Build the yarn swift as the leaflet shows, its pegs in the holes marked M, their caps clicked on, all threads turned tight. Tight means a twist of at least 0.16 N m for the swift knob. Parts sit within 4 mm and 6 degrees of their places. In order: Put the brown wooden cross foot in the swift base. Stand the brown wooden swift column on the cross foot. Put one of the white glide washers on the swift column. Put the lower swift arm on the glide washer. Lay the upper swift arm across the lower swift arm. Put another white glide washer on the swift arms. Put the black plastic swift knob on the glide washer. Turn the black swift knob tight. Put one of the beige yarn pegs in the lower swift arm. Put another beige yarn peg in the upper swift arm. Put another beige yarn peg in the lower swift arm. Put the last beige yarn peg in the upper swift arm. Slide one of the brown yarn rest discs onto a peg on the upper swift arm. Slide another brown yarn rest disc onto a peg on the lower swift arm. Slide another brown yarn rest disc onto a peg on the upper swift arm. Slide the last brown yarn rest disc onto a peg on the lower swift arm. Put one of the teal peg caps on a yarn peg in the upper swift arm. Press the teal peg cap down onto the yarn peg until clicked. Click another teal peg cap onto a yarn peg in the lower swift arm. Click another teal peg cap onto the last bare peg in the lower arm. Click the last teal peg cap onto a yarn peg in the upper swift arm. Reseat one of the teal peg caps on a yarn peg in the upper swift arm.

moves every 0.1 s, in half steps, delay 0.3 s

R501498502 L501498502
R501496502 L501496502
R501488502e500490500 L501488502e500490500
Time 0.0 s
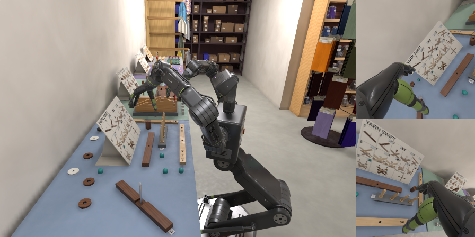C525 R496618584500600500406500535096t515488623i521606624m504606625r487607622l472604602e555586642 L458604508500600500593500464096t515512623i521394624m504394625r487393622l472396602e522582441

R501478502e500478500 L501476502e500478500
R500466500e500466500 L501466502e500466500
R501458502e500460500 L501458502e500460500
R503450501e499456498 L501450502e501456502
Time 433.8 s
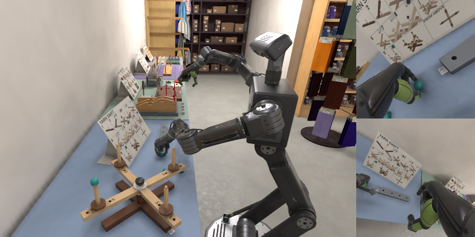C525 R513601587499600499403500526039t515510615i515584615m506543574r490541566l479539560e597573625 L476686532500600500600500500011t515472624i515434625m507457566r491460559l479460553e512621456

L449424426e480452435
L443428420e485456433
L443430420r500499499l500499499
L444430422
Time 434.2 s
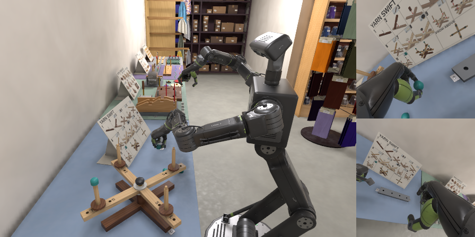C525 R513600587499600499403500526039t515510615i515584615m506543574r490541566l479539560e597573625 L469668523500600500600500500012t515472624i515434625m507456563r490459557l479459552e508612445

L444430422498500501500
L444432422
L443430420e503460453
L442430418e504460456
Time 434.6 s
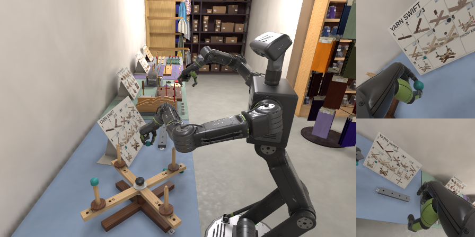C525 R513600587499600499403500526039t515510615i515584615m506543574r490541566l479539560e597573625 L456654506500600500600500500012t515472624i515434625m507456563r490458556l478458551e506604431

L443430420e506464462
L446432421
L446432423
L451440432
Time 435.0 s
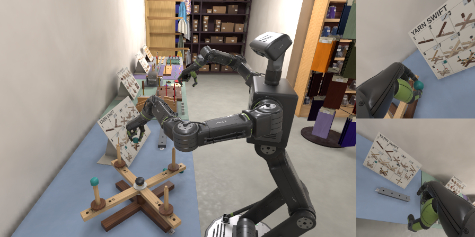C525 R513600587499600499403500526039t515510615i515584615m506543574r490541566l479539560e597573625 L444639489500600500600500500012t515472624i515434625m507456563r490458556l478458551e507595421

L459452442
L474480462
L488506479
L497512491
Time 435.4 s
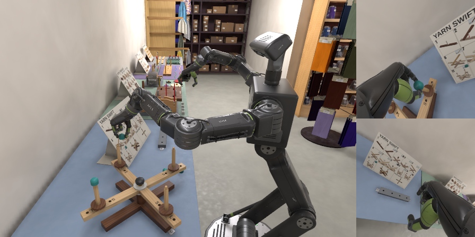C525 R513600587499600499403500526039t515510615i515584615m506543574r490541566l479539560e597573625 L432626474500600500600500500012t515472624i515434625m507456563r490458556l478458551e508590417

hold
hold
hold
hold
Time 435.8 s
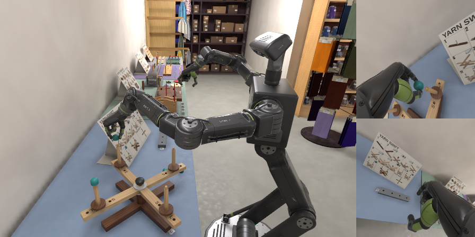C525 R513600587499600499403500526039t515510615i515584615m506543574r490541566l479539560e597573625 L429626470500600500600500500012t515472624i515434625m507456563r490458556l478458551e509591417

hold
L503498501
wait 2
L504498499
hold
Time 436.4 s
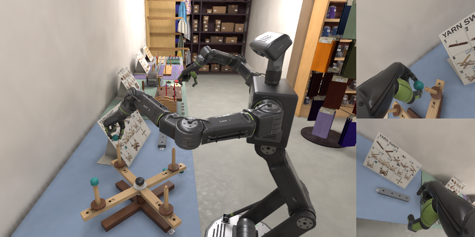C525 R513600587499600499403500526039t515510615i515584615m506543574r490541566l479539560e597573625 L429626470500600500600500500012t515472624i515434625m507456563r490458556l478458551e509591417

L504500499
L506512500499500503500
L510524503499500504500
L509528501
